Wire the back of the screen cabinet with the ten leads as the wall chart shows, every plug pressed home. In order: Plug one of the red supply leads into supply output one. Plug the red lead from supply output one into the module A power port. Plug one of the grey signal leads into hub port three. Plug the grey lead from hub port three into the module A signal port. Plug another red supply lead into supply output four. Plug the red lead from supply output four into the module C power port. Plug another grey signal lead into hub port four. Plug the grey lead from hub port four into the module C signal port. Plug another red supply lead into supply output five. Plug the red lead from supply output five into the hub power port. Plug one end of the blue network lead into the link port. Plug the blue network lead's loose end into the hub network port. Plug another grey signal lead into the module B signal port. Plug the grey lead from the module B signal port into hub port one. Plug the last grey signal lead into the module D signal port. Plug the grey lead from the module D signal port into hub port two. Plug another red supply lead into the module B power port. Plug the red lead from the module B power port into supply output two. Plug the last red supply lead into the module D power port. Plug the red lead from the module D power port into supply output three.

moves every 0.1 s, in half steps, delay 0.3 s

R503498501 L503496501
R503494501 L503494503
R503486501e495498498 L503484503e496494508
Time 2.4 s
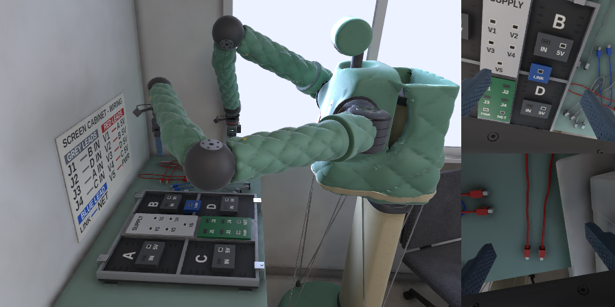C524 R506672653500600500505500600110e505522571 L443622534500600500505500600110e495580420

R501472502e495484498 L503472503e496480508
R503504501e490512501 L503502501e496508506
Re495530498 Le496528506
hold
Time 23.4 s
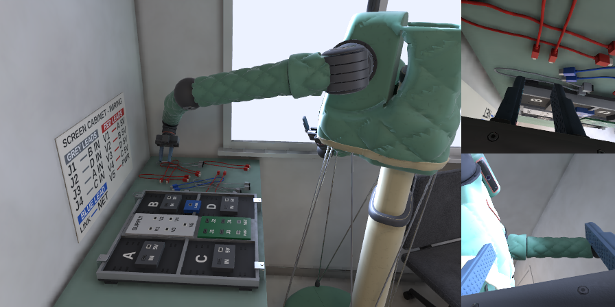C524 R602618614460414469421514560110e746634623 L423677619492575434599500488033e467574551

L497514484498500501488
L489534470494498500500
L487554456490498501500e522544520
L484558455490498501500e526548525
L489552462492498501500
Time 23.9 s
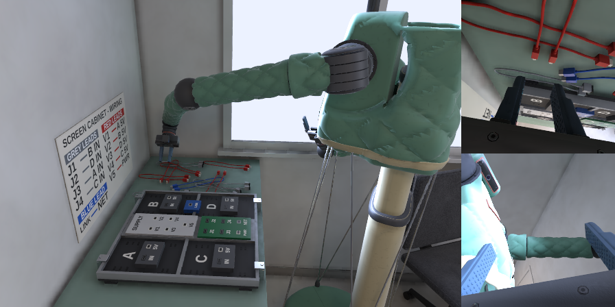C524 R602618614460414469421514560110e746634623 L423678619492575434599500488027e468575551

L496540476
L499534485
L500530489
L502518493
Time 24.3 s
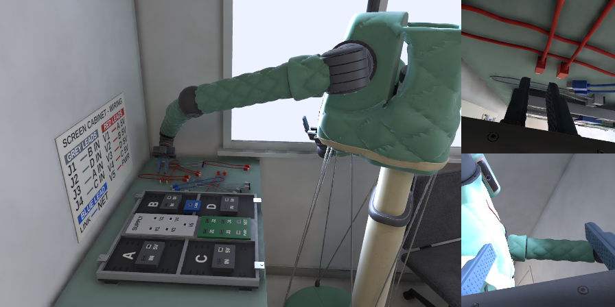C524 R601618614460414469421515560110e746634623 L420690611493570429600499490021e471583553

L501504496
hold
hold
hold
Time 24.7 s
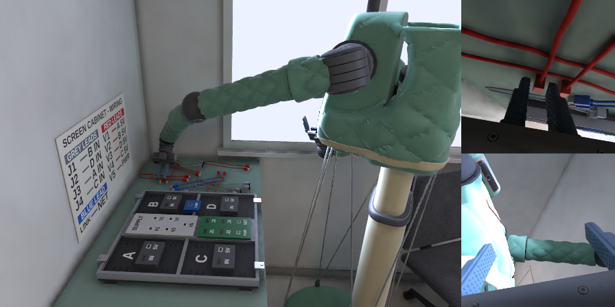C524 R602618614460414469421514560110e746634623 L420696609493570429600500490021e473588554

hold
L502496495
hold
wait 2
L501498497500500500479
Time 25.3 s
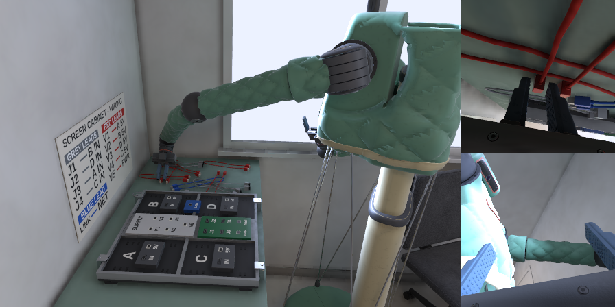C524 R602618614460414469421514560110e746634623 L420696609493570429600500490021e473588554

hold
hold
hold
hold
hold
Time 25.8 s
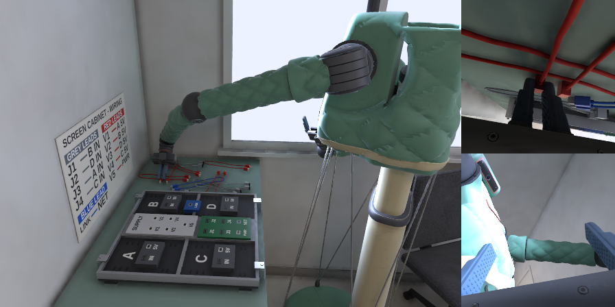C524 R602618614460414469421514560110e746634623 L420696609493570429600500490011e473588554

L501474497
L501450497
L501428497e479454488
L504420501503500501500
L506406506510500499500
L510400511518500496500
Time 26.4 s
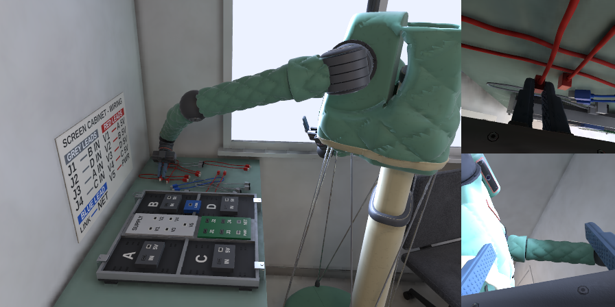C524 R601618614460414469421515560110e746634623 L420694609493570429600500490011e471585552

L509388514522498497500e466426452
L512388515522498497500e472428457
L510386518522498497500e478432455
R501498497 L512386517522500497500e480440456
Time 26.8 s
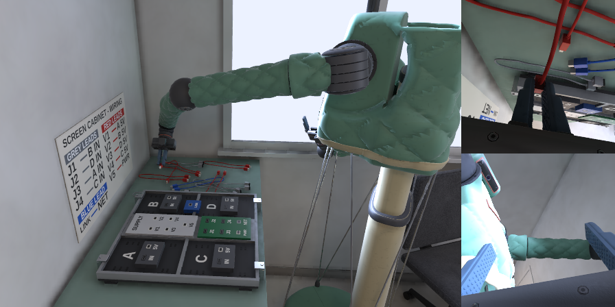C524 R602618614460414469421514560110e746634623 L421674610493575434599500489011e463571543

L510382516522500497500e484438459
L509386514522500497500
L508386512523498498500
L508392510522500497500
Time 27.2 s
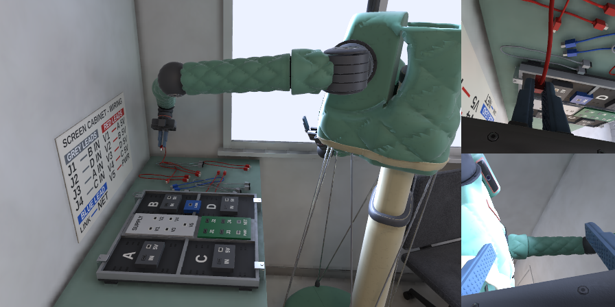C524 R602618614460414469421514560110e746634623 L423652614494584446599500490011e458555531

L505390507520500497500e495454461
L504392505520500497500e496452463
L504392505520500497500e497456467
L504392505520500497500
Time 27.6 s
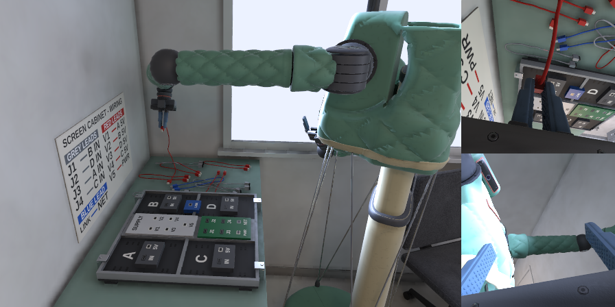C524 R602618614460414469421514560110e746634623 L425630618495591460599500490011e455544521

L501394502520498497500
L503394503520500497500e500466470
L503396508522500497500e502464474
L504402518520500497500
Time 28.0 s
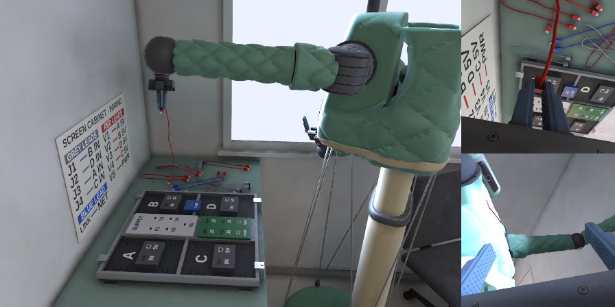C524 R602618614460414469421514560110e746635623 L425608619497596473599500490011e454534511

L506426534513500500500
L510448554
L515464567
L513468568500500500500
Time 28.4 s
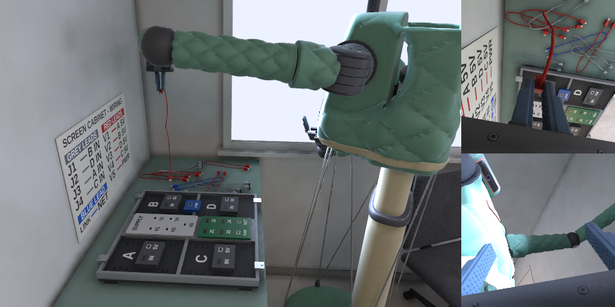C524 R602618614460414469421514560110e746634623 L425587621499599488599500490011e454527505

L513466563e512488570
L511464556e513484568
L509464545
L509468537
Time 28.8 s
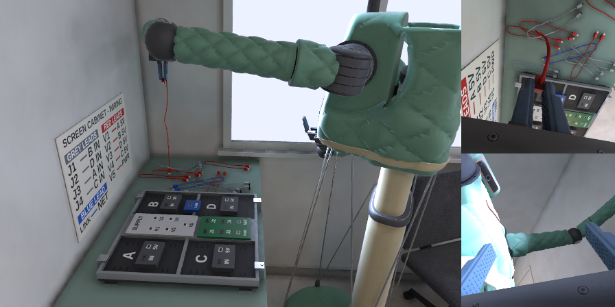C524 R601618614460414469421515560110e746635623 L427579634499599490599500490011e455524516

L505480521
L502490506
hold
hold
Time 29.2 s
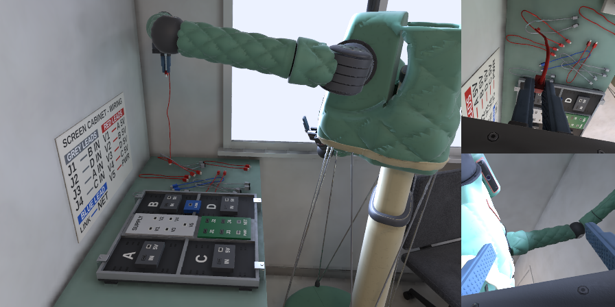C524 R602618614460414469421514560110e746634623 L429573644499599490599500490011e458521526

hold
L503496497
hold
hold
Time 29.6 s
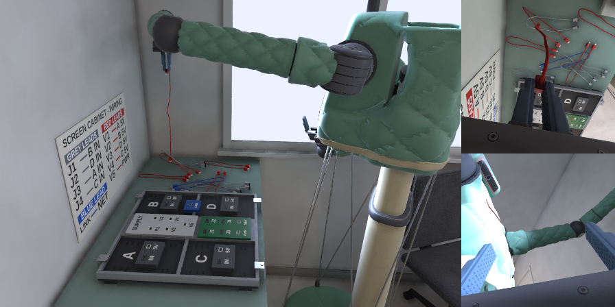C524 R601618614460414469421514560110e746634623 L429572646499599490599500490011e458520527

hold
hold
hold
hold
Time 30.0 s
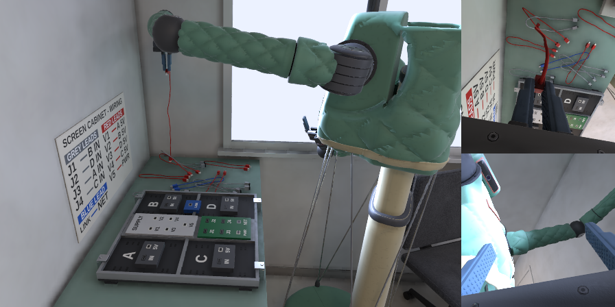C524 R602618614460414469421514560110e746634623 L429572646499599490599500490011e458520528

hold
hold
L518490496
L536484494
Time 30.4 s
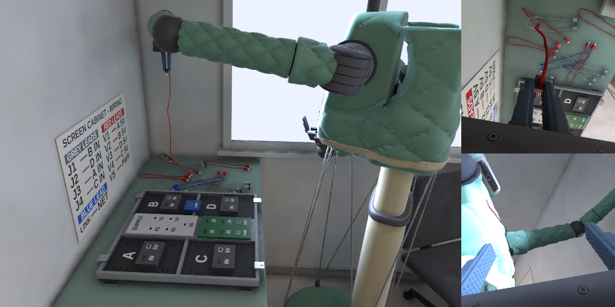C524 R602618614460414469421514560110e746634623 L429572646499599490599500490011e458520528

L552478492
L561476492e502486495
L564474490
L565474492
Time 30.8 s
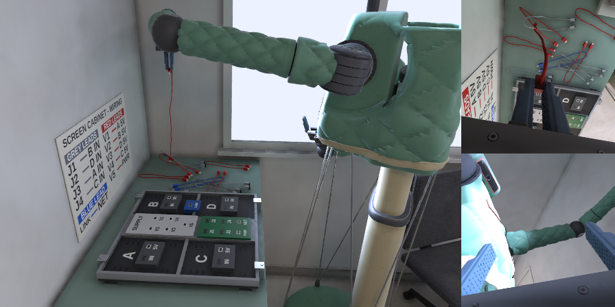C524 R601618614460414469421515560110e746634623 L434570646498599490599501490011e458520527

L565474492
L563476493
L557478493
L549482494e503490503
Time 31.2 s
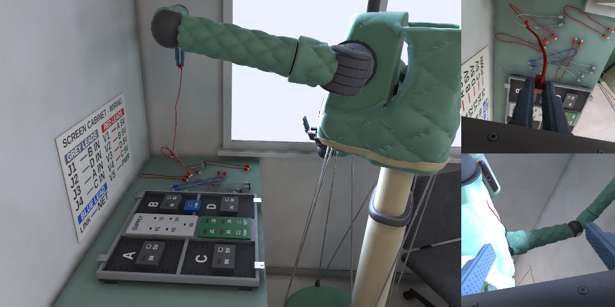C524 R602618614460414469421514560110e746634623 L447565645498599490599501490011e458516524

L530486494
hold
hold
hold
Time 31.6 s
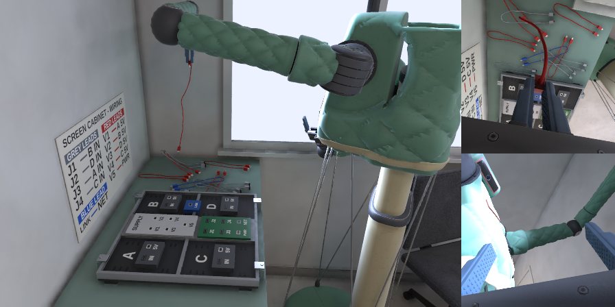C524 R602618614460414469421514560110e746634623 L457562644498599490599501490011e458514523

hold
hold
hold
hold
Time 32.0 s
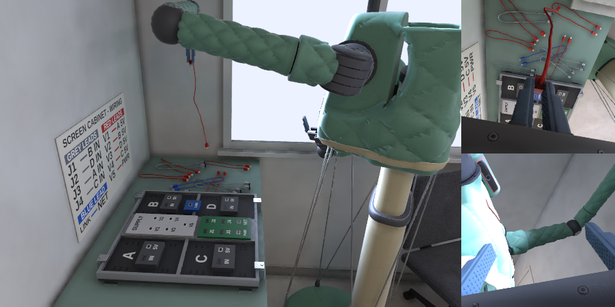C524 R601618614460414469421514560110e746634623 L458562644499599490599500490011e459513523

hold
hold
hold
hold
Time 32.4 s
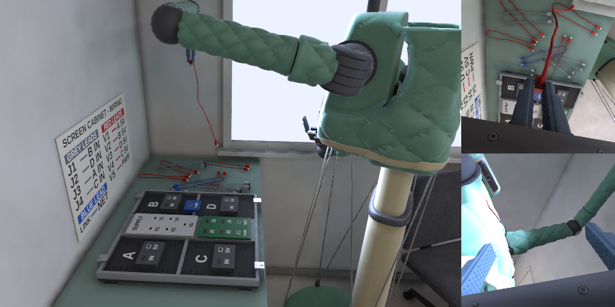C524 R602618614460414469421514560110e746634623 L458562644499599490599500490011e459513523

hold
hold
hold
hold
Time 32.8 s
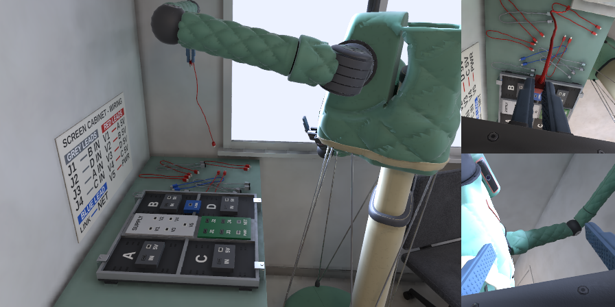C524 R602618614460414469421514560110e746634623 L458562644499599490599500490011e459513523

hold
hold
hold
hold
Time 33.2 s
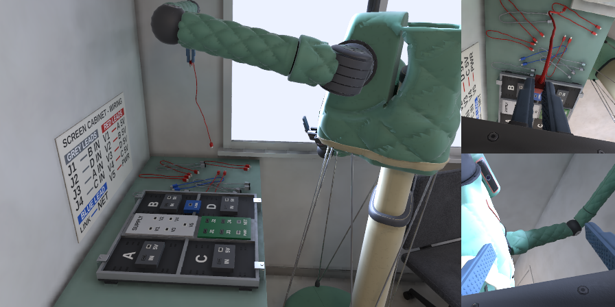C524 R602618614460414469421514560110e746634623 L458562644499599490599500490011e459513523

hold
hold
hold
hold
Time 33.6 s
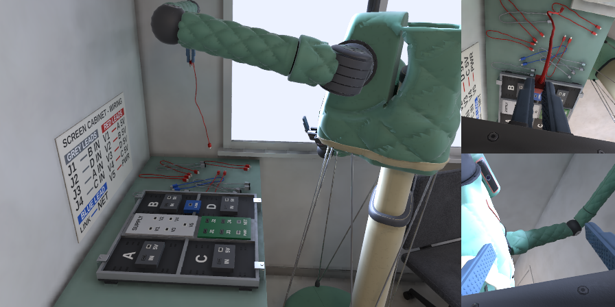C524 R602618614460414469421514560110e746634623 L458562644499599490599500490011e459513523

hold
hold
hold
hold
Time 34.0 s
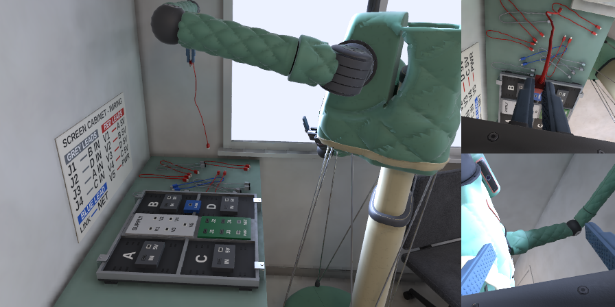C524 R602618614460414469421514560110e746634623 L458562644499599490599500490011e459513523

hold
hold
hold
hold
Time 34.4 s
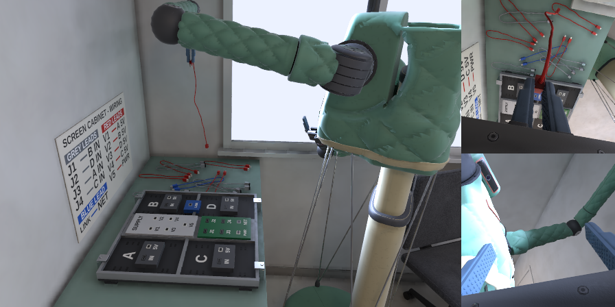C524 R602618614460414469421514560110e746634623 L458562644499599490599500490011e459513523

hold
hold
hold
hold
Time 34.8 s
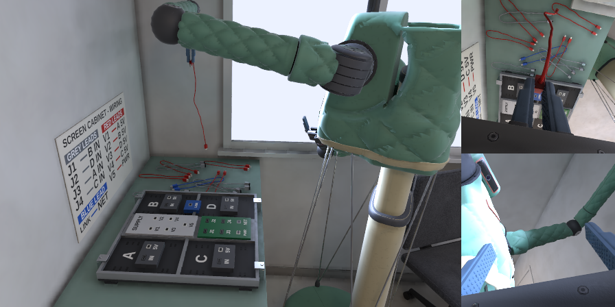C524 R602618614460414469421514560110e746634623 L458562644499599490599500490011e459513523

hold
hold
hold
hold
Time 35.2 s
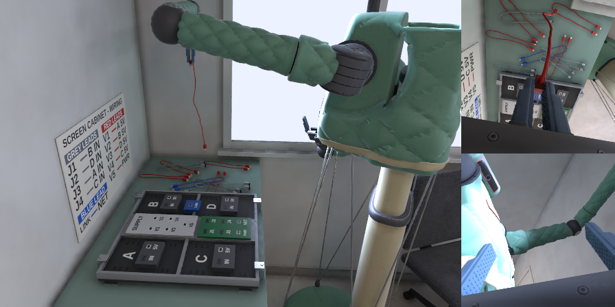C524 R602618614460414469421514560110e746634623 L458562644499599490599500490011e459513523

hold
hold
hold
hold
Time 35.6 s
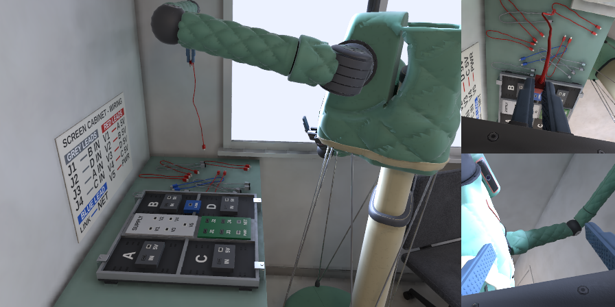C524 R602618614460414469421514560110e746634623 L458562644499599490599500490011e459513523

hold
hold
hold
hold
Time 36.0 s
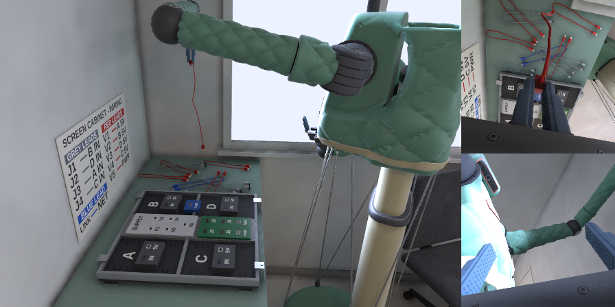C524 R602618614460414469421514560110e746634623 L458562644499599490599500490011e459513523

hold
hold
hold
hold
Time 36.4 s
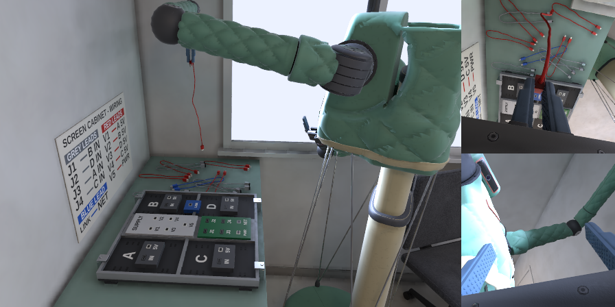C524 R602618614460414469421514560110e746634623 L458562644499599490599500490011e459513523

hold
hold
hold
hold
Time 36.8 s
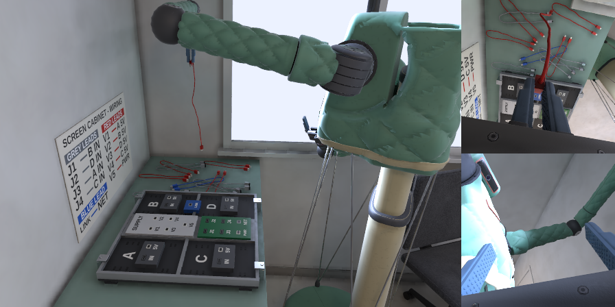C524 R602618614460414469421514560110e746634623 L458562644499599490599500490011e459513523

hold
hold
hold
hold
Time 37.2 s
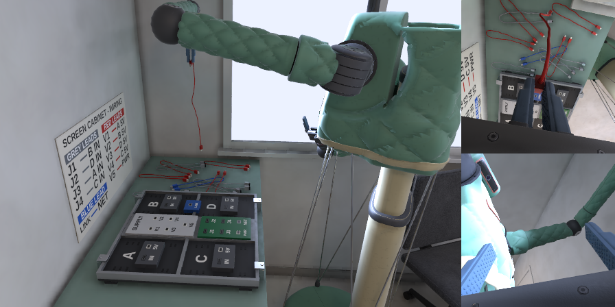C524 R602618614460414469421514560110e746634623 L458562644499599490599500490011e459513523

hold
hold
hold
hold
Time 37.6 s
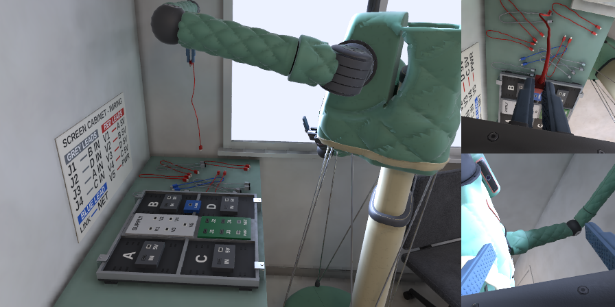C524 R602618614460414469421514560110e746634623 L458562644499599490599500490011e459513523

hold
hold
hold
L503484490503496501500
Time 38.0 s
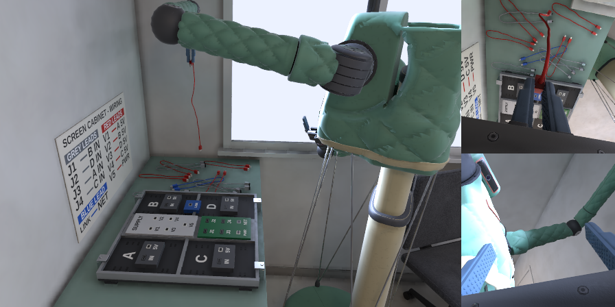C524 R602618614460414469421514560110e746634623 L458562644499599490599500490011e459513523

L503472484505492502500
L502462474506490504500
L500464464504490505500
L496464453504488505500
L495468443504488505500e497486450
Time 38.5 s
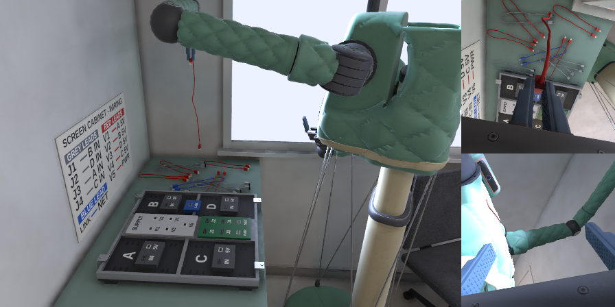C524 R601618614460414469421515560110e746634623 L458559642498600492600502493011e458512521

L493466431504488505500e498484439
L491466420504486505500e498488429
L492468410506484504500e500492415
L490468400506482506500
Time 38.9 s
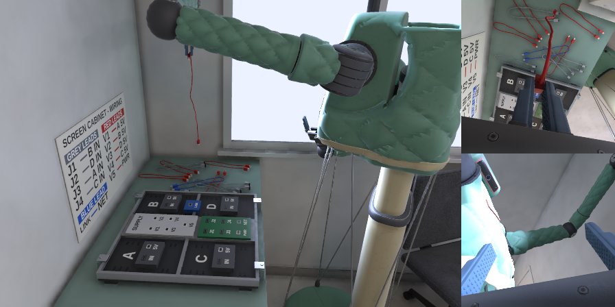C524 R602618614460414469421514560110e746634623 L457552633494600494600506501011e458509512

L489468389506480506500
L488472379506476506500e511500386
L487474367506472506500e517504373
L489478360508470506500e525508366
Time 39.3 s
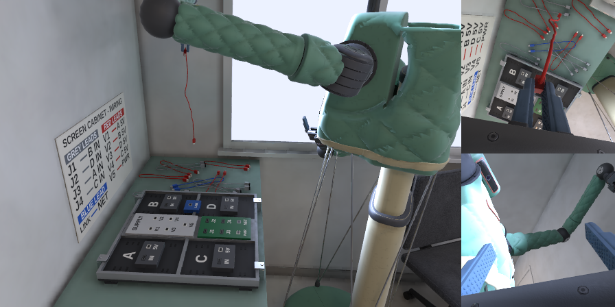C524 R601618614460414469421514560110e746634623 L455546617491600497599509512011e458506493

L489490360508468504500e529522369
L489498360507464502500e536526371
L490504362507460502500e542530371
L493506365507458502500e548534375
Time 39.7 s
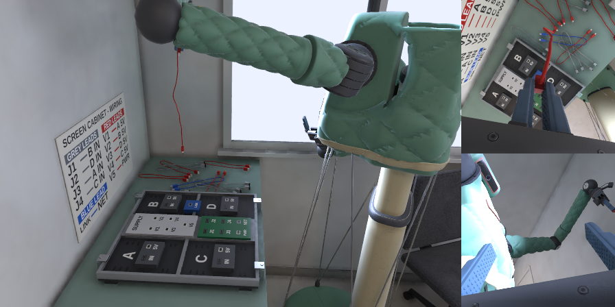C524 R601618613460414468421514560110e746634623 L452541588486599501593513533011e462507466

L494506367509456501500e553538380
L494504373510456499500e558538387
L493504375510452499500e562540392
L492504374511448500500e568542396
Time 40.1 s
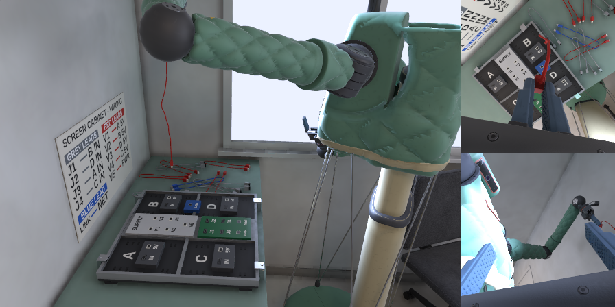C524 R601618613460414468421514560110e746635623 L450543559484599503580511559011e471513438

L492504380511448500500e568546404
L488504381512448498500e572546409
L485504383514446497500e574542419
L483502383514444497500
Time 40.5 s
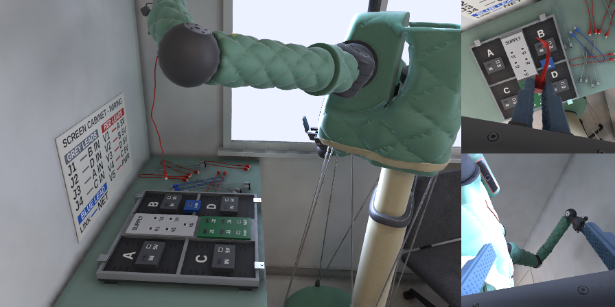C524 R601618613460414468421514560110e745634623 L448544532483598505555505584011e485521415

L481502384514442497500
L479502385511442496500
L473500387511442496500
L469498388513442495500
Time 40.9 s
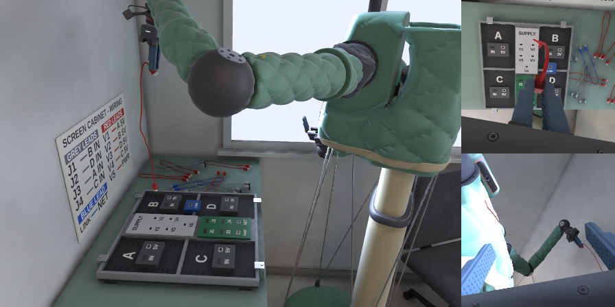C524 R601618613460414468421514560110e745635623 L444546508482598508519495598011e500530397

L466498385513442495500
L464500383513442494500
L462498386513444494500
L459498381514444493500e545524476
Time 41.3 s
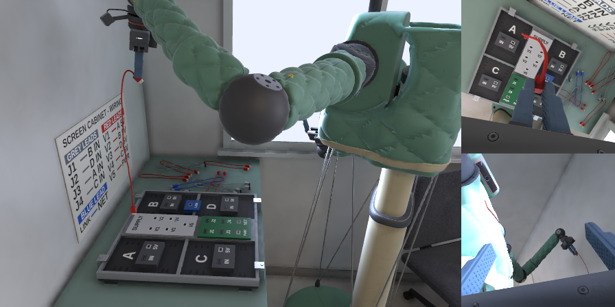C524 R601618613460414468421514560110e745635623 L437546484482598510477486596011e514538386

L456498380513446494500e538524481
L456498380513446494500e530520488
L456500386510450492500e520514491
L458508392510452492500
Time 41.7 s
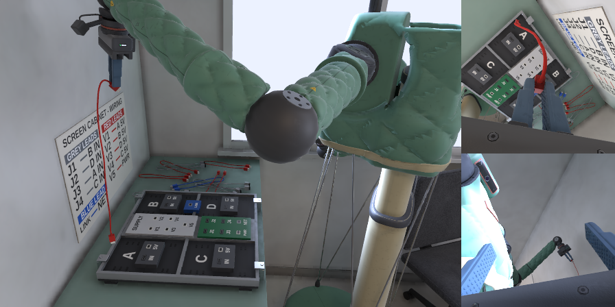C524 R601618613460414468421514560110e745635623 L429547460483598513441479578011e525543379

L461524401507456489500
L464532409504458488500
L470538419502464487500
L472542427502466487500
